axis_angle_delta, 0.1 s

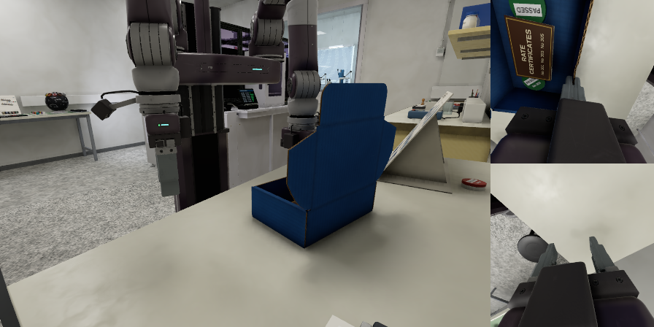R 380 -324 127, 0 0 -100, 97 -26 0, 64. L 394 12 67, -1 0 -100, -100 0 0, 3. Base. Camera 809 -464 283, -77 57 -28, 59 80 -2

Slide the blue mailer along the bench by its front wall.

right position: 0.0 0.0 0.0
left position: 0.5 0.6 0.0; rotation: -0.29 -0.08 -0.95 1.1; gripper: 2.6
base: 0.0 0.0 0.0
